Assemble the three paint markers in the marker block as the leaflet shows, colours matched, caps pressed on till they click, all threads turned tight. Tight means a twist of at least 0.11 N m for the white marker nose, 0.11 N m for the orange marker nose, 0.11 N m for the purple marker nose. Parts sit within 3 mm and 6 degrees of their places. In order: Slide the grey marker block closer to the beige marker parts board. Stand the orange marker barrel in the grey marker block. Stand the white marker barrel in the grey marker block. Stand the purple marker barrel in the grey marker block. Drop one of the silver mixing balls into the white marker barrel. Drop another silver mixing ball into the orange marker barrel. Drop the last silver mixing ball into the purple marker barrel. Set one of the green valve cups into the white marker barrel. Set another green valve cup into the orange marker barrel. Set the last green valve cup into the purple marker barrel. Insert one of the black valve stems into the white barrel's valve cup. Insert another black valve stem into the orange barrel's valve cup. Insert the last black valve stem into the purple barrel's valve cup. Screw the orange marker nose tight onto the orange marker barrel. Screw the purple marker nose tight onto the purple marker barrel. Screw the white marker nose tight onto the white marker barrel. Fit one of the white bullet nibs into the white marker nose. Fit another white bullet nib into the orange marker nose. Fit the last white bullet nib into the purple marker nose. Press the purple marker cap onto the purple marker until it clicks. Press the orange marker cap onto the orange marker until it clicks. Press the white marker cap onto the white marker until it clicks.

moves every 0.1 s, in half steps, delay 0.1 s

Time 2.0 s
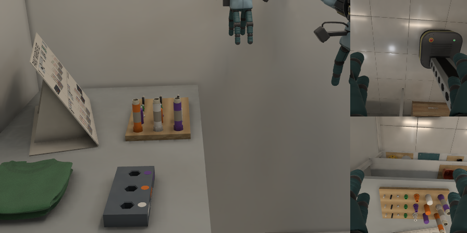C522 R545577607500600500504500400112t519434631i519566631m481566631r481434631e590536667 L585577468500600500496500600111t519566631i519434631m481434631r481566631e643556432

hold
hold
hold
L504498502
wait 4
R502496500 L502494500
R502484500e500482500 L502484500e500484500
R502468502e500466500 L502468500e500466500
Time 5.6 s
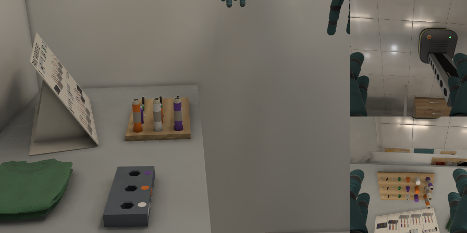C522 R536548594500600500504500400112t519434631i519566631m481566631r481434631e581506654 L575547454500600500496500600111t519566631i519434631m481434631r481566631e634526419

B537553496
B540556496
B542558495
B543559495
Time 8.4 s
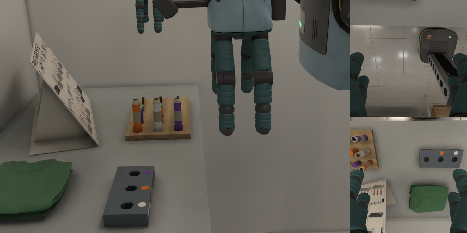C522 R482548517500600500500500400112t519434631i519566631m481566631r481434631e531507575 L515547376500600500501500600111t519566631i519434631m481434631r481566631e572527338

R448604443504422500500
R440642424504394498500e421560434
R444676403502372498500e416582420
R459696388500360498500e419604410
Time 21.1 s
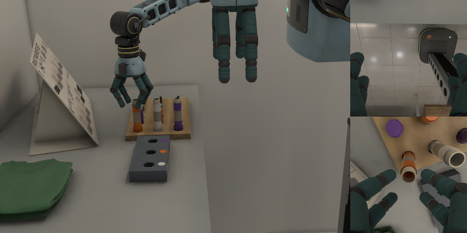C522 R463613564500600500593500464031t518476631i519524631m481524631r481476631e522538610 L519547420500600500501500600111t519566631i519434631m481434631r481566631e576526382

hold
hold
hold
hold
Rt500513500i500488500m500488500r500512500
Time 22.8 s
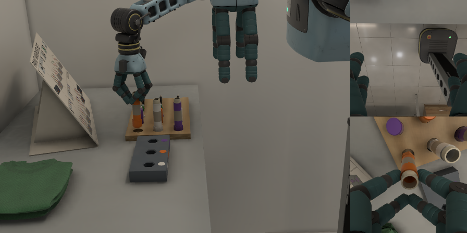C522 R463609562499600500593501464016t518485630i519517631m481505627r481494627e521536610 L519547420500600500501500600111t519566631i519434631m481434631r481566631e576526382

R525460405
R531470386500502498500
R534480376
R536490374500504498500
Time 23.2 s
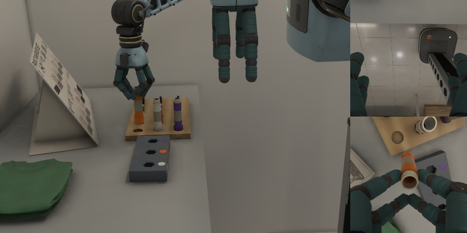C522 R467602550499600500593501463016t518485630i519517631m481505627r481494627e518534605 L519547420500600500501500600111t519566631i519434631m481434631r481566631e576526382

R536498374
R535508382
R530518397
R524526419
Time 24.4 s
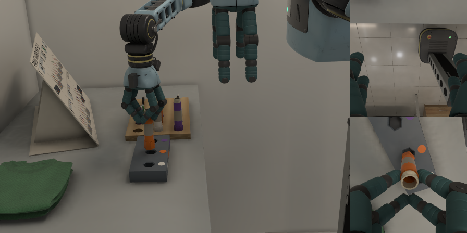C522 R475607518500600500592500461016t518485630i519517631m481505627r481494627e510538585 L519547420500600500501500600111t519566631i519434631m481434631r481566631e576526382

R503514510495488494500
R503514508
R502516504498496498500
R502522502
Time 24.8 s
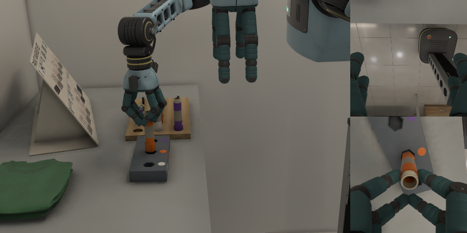C522 R475609519503600498594497466016t518485630i519517631m481505627r481494627e510539586 L519547420500600500501500600111t519566631i519434631m481434631r481566631e576526382

R502526502
R502526502
R502520502
R502514502
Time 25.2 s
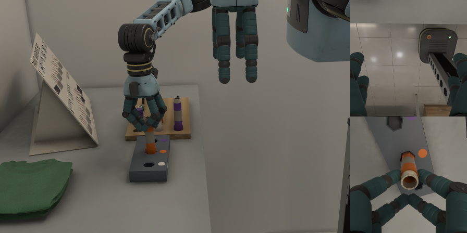C522 R475613519503600498594496466016t518485630i519517631m481505627r481494627e511541585 L519547420500600500501500600111t519566631i519434631m481434631r481566631e576526382

hold
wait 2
R502500502
hold
hold
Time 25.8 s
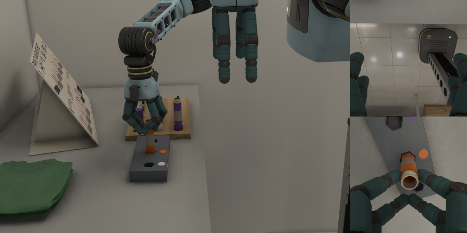C522 R475615519503600498594496466016t518485630i519517631m481505627r481494627e511542585 L519547420500600500501500600111t519566631i519434631m481434631r481566631e576526382

Rt500507497i500487495m500495497r500506497
Rt500501500i500501500m500501500r500501500
Rt500498500i500502500m500502500r500498500
Rt500496500i500504500m500504500r500496500
Rt500492500i500506500m500510502r500489502
Rt500492501i500506500m500513503r500487503
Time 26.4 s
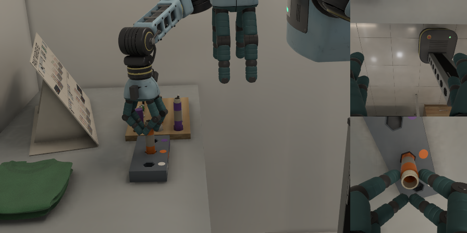C522 R475615519503600498594496466023t518481631i519521631m481509627r481491627e511542585 L519547420500600500501500600111t519566631i519434631m481434631r481566631e576526382

Rt500496501i500503500m500512503r500488503
Rt500499500m500508502r500492502
R502492502m500505501r500495501
R502478502
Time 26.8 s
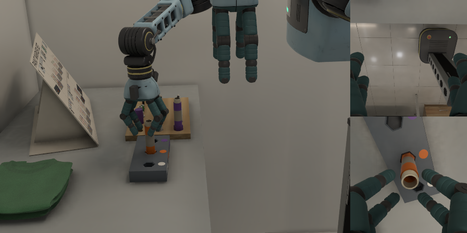C522 R475615519503600498594496466033t518476631i519525631m481521631r481479631e511542585 L519547420500600500501500600111t519566631i519434631m481434631r481566631e576526382

R503458506m500502500r500498500
R503440512
R503432526
R505434546502500500500e506458542
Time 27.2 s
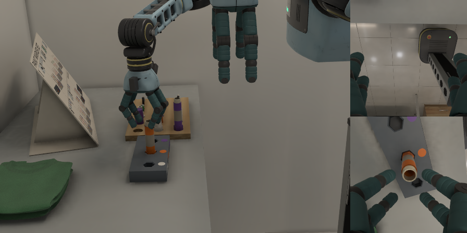C522 R475608520503600498594497467033t518476631i519525631m481524631r481476631e511540586 L519547420500600500501500600111t519566631i519434631m481434631r481566631e576526382

R507444572e516464561
R510456598502502502500
R511470615502502502500
R510484626502502502500
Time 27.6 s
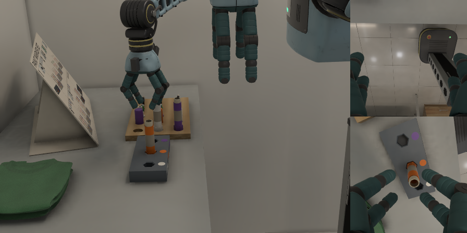C522 R476600531502600498594498466033t518476631i519525631m481524631r481476631e513534595 L519547420500600500501500600111t519566631i519434631m481434631r481566631e576526382

R511500630502502502500
R511514628
R512528617502502502500
R510536602
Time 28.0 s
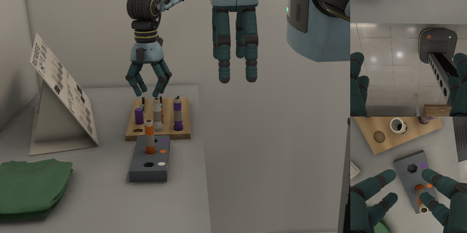C522 R477600550500600499594499465033t518476631i519525631m481524631r481476631e521533610 L519547420500600500501500600111t519566631i519434631m481434631r481566631e576526382

R510538577
R507536552
R505528528
hold
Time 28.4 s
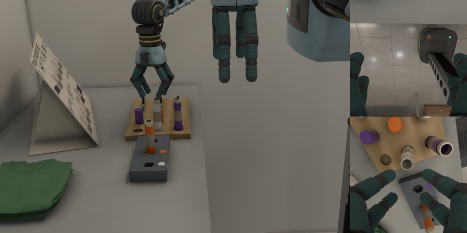C522 R478606562500600499594500465033t518476631i519525631m481524631r481476631e528534618 L519547420500600500501500600111t519566631i519434631m481434631r481566631e576526382

hold
R502502502
hold
hold
R502514502
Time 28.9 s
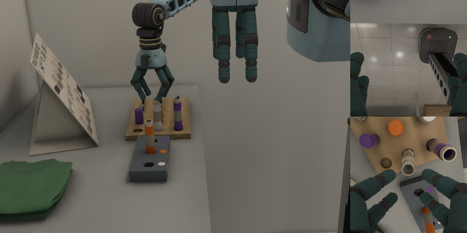C522 R478607563500600500594500465033t518476631i519525631m481524631r481476631e529535618 L519547420500600500501500600111t519566631i519434631m481434631r481566631e576526382

R502530502502502500500
R502542502
R502544502
R502536502
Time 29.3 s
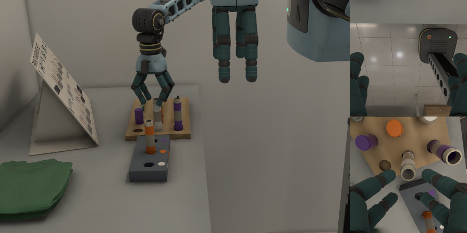C522 R478612563500600501593500464033t518476631i519525631m481524631r481476631e528536618 L519547420500600500501500600111t519566631i519434631m481434631r481566631e576526382

R502524502
R502512502
hold
hold
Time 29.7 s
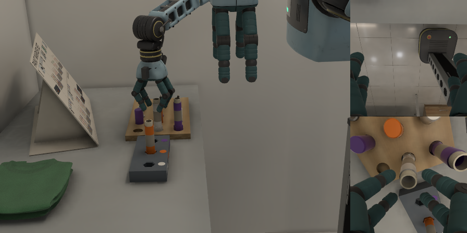C522 R478616564500600501593500464033t518476631i519525631m481524631r481476631e528538617 L519547420500600500501500600111t519566631i519434631m481434631r481566631e576526382

hold
Rt500506500i500494500m500495500r500505500
Rt500512500i500488500m500489500r500511500
Rt500512500i500487500m500489500r500511500
Rt500501500i500497499m500498500r500502500
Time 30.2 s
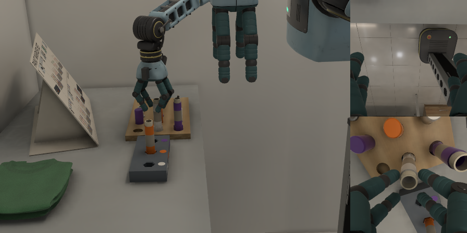C522 R478616564500600501593500464020t518483631i519519632m481518631r481482631e528538617 L519547420500600500501500600111t519566631i519434631m481434631r481566631e576526382

Rt500504497i500490495m500494497r500506497
R502500500t500510494i500481491m500487493r500513493
R502496500t500514494i500478490m500482491r500518491
R502482500i500480491r500513494
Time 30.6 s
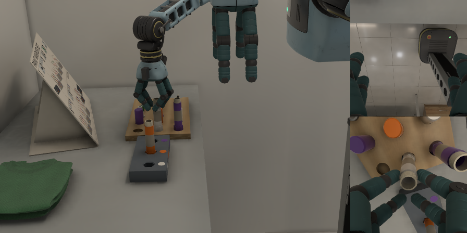C522 R478616564500600501593500464017t518484630i519517631m481508627r481492627e528538617 L519547420500600500501500600111t519566631i519434631m481434631r481566631e576526382

R502462500t500515495i500478491m500490496r500510496
R502434496e498470504
R501410490t500514495m500491496
R501392470
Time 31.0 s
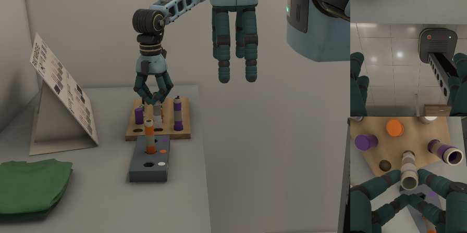C522 R478610563500600501593500464017t518485630i519517631m481506627r481494627e528536618 L519547420500600500501500600111t519566631i519434631m481434631r481566631e576526382

R499386450
R498390424500502500500
R497402404
R495418388
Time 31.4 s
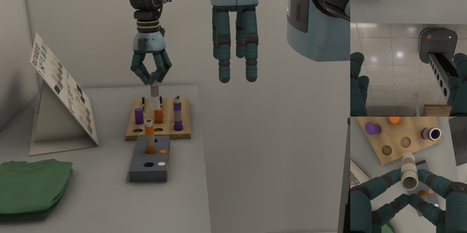C522 R478592555499600500593501463017t518485630i519517631m481506627r481494627e526530616 L519547420500600500501500600111t519566631i519434631m481434631r481566631e576526382

R494434378
R495452370498502498500
R495466364e443480389
R496486362498502500500e448490383
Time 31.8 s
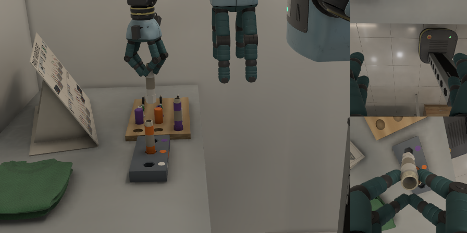C522 R476582536500600501593500462017t518485630i519517631m481506627r481494627e516526603 L519547420500600500501500600111t519566631i519434631m481434631r481566631e576526382

R494506362
R495528368498502502500
R496550380
R496572402498502502500i500477489
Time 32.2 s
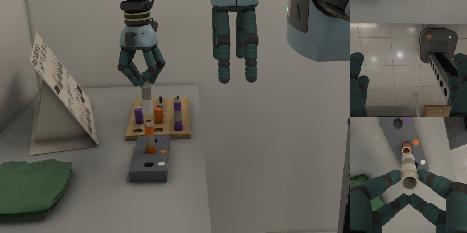C522 R475583514501600501592500462017t518485630i519517631m481506627r481494627e509526585 L519547420500600500501500600111t519566631i519434631m481434631r481566631e576526382

R498590424
R499598454
R502598476
R501584492
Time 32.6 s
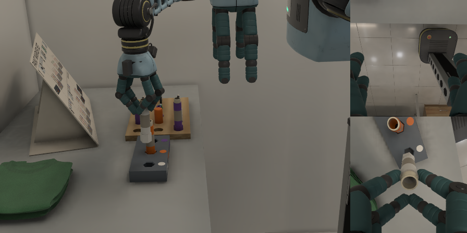C522 R474597501501600501592499461016t518485630i519517631m481506627r481494627e507532571 L519547420500600500501500600111t519566631i519434631m481434631r481566631e576526382

R502564500
R502538502
R502518502
hold
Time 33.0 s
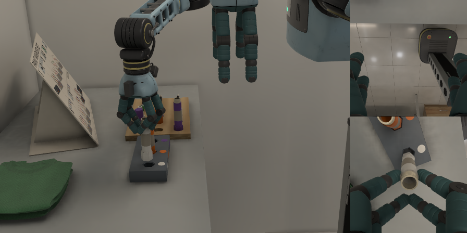C522 R474606501500600500592500461016t518485630i519517631m481506627r481494627e508537568 L519547420500600500501500600111t519566631i519434631m481434631r481566631e576526382

hold
hold
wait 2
R505506508500494498500
R505510510498490496500
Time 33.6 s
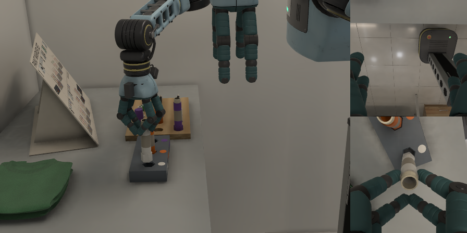C522 R474607501500600500592500461016t518485630i519517631m481506627r481494627e508538568 L519547420500600500501500600111t519566631i519434631m481434631r481566631e576526382

R505514512498488496500
R505514508498492496500
R503516506
R502520504
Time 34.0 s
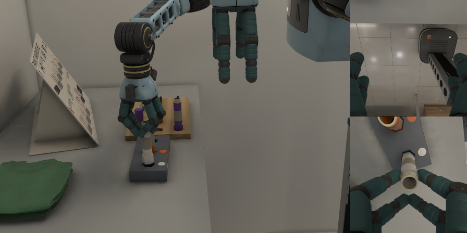C522 R475609502502600499594498466016t518485630i519517631m481506627r481494627e508539569 L519547420500600500501500600111t519566631i519434631m481434631r481566631e576526382

R502524504
R504526502
R502522502
R502516502
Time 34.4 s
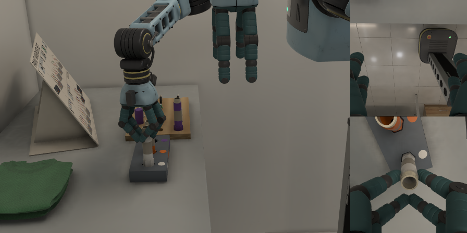C522 R475613502503600499594497466016t518485630i519517631m481506627r481494627e509540569 L519547420500600500501500600111t519566631i519434631m481434631r481566631e576526382

hold
hold
hold
hold
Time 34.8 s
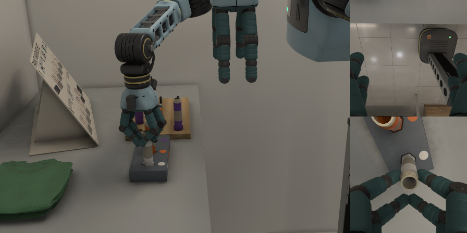C522 R475615502503600499594497466016t518485630i519517631m481506627r481494627e509542568 L519547420500600500501500600111t519566631i519434631m481434631r481566631e576526382

Rt500507498i500488496m500495498r500505498
Rt500501500i500501500m500501500r500501500
Rt500498500i500502500m500502500r500498500
Rt500496500i500504500m500504500r500496500
Rt500492500i500506500m500510502r500489502
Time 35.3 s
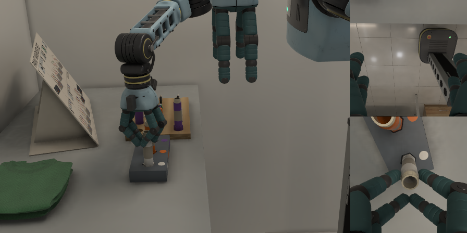C522 R475615502503600499594497466021t518483631i519520631m481508627r481493627e509542568 L519547420500600500501500600111t519566631i519434631m481434631r481566631e576526382

Rt500493500m500512503r500487503
Rt500496500i500503500m500512503r500488503
Rm500508502r500492502
R502490502m500505501r500495501
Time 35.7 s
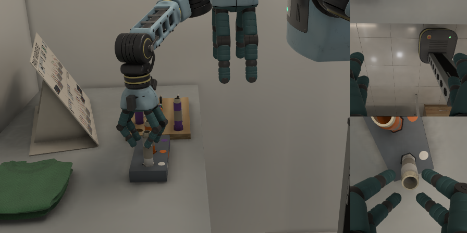C522 R475615502503600499594497466033t518476631i519525631m481520630r481480630e509542568 L519547420500600500501500600111t519566631i519434631m481434631r481566631e576526382

R502474502m500503501
R505454508r500498500
R506438516
R514430535m500501500
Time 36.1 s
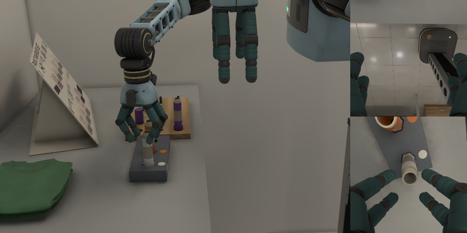C522 R475611502502600499594497466033t518476631i519525631m481523631r481477631e508540569 L519547420500600500501500600111t519566631i519434631m481434631r481566631e576526382

R520432562
R529442592500500500500
R534454615
R539470629502502500500
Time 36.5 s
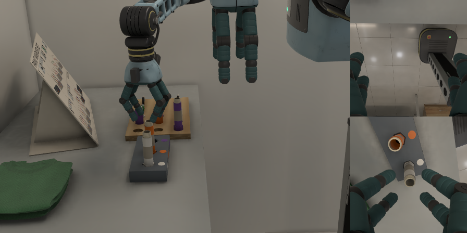C522 R478601512502600499594498466033t518476631i519525631m481524631r481476631e508535579 L519547420500600500501500600111t519566631i519434631m481434631r481566631e576526382

R542482637502502500500
R544494638502502500500
R544502640502502500500
R544512638
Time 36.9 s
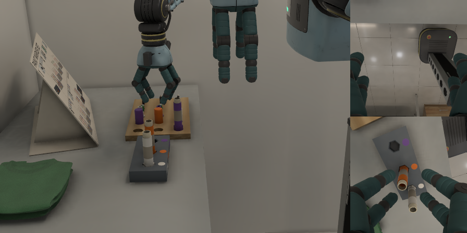C522 R484598532500600499594499465033t518476631i519525631m481524631r481476631e515532599 L519547420500600500501500600111t519566631i519434631m481434631r481566631e576526382

R544520638502502500500e581492605
R541530629
R538536615
R529538590
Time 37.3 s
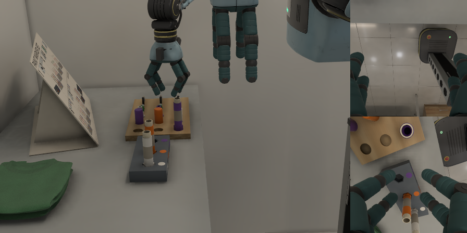C522 R490601553499600499593500464033t518476631i519525631m481524631r481476631e527531617 L519547420500600500501500600111t519566631i519434631m481434631r481566631e576527382

R520538560
R514530535502500500500
R508520517
hold
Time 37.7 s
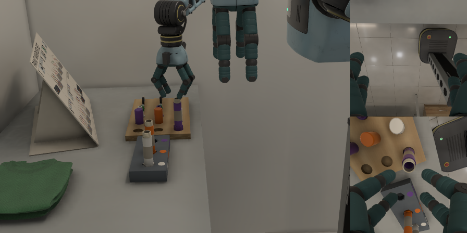C522 R493606563500600500593500464033t518476631i519525631m481524631r481476631e535532624 L519547420500600500501500600111t519566631i519434631m481434631r481566631e576527382

hold
hold
hold
R502514500
R502528500
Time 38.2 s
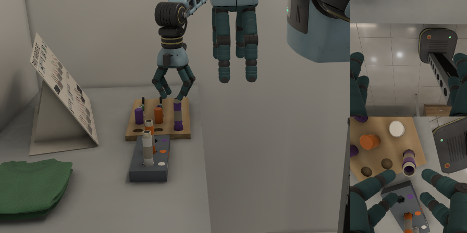C522 R493607564500600500593500464033t518476631i519525631m481524631r481476631e536533624 L519547420500600500501500600111t519566631i519434631m481434631r481566631e576527382

R504542500500502500500
R504544500
R504536500
R502524500
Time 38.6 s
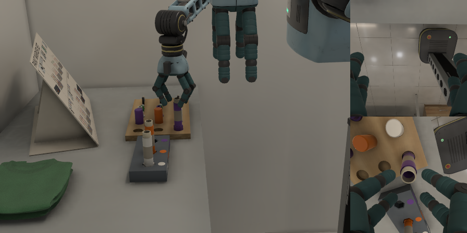C522 R493613563500600500593500464033t518476631i519525631m481524631r481476631e535535623 L519547420500600500501500600111t519566631i519434631m481434631r481566631e576527382

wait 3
R502500502
hold
hold
Rt500511501i500487500m500488500r500511501
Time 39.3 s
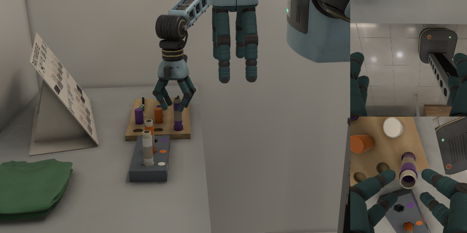C522 R493616563500600500593500464033t518476631i519525631m481524631r481476631e534536623 L519547420500600500501500600111t519566631i519434631m481434631r481566631e576527382

hold
Rt500512500i500488500m500488500r500512500
Rt500503498i500494497m500495498r500505498
Rt500508495i500484492m500490494r500510494
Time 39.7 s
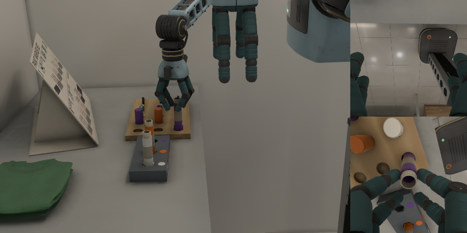C522 R493616563500600500593500464018t518483632i519518633m481514631r481486632e535536623 L519547420500600500501500600111t519566631i519434631m481434631r481566631e576527382

Rt500513493i500476488m500484491r500516491
R502492500t500514494m500485492r500515492
R502478500t500516494i500477489m500488494r500512494
R502464500
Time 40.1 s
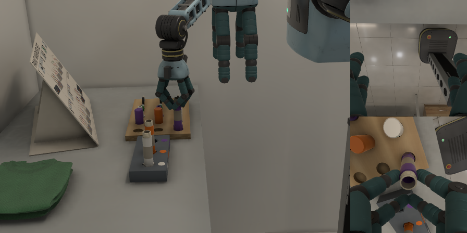C522 R493616563500600500593500464017t518483631i519516631m481506627r481494627e535536623 L519547420500600500501500600111t519566631i519434631m481434631r481566631e576527382

R500452496
R493450487
R481454470
R467460447500502500500
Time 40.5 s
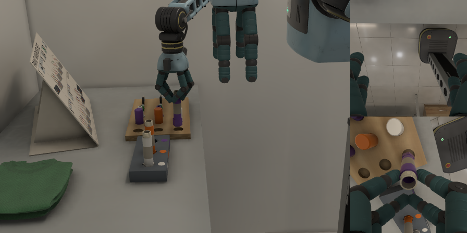C522 R493609563500600500593500464016t518484631i519516631m481505627r481494627e535534624 L519547420500600500501500600111t519566631i519434631m481434631r481566631e576527382

R453468426e434490440
R443476409500504500500
R436484402
R440496405
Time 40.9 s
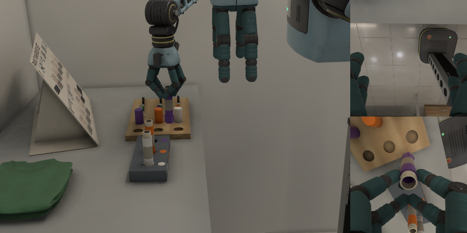C522 R486604553500600500593500463016t518484631i519516631m481505627r481494627e526533616 L519547420500600500501500600111t519566631i519434631m481434631r481566631e575526382

R447506415498502502500
R461516433498502502500
R474522456
R486520477
